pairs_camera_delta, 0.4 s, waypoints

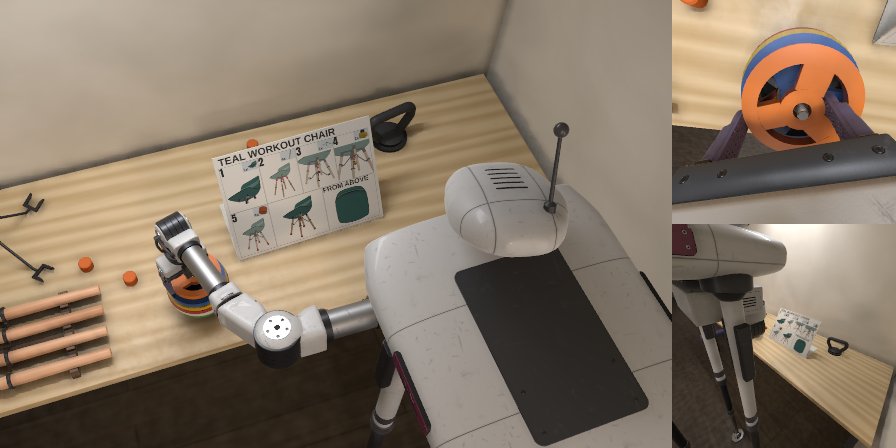R -361 132 1739, -4 53 85, 78 -51 36, 88. Base. Camera 2395, 2 -54 -84

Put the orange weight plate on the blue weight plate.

position x=+1 y=+6 z=+10 rotation rx=+0.3 ry=+0.4 rz=-0.2 grip=+14 | base forward=+0 left=+0 turn_left=+0.0
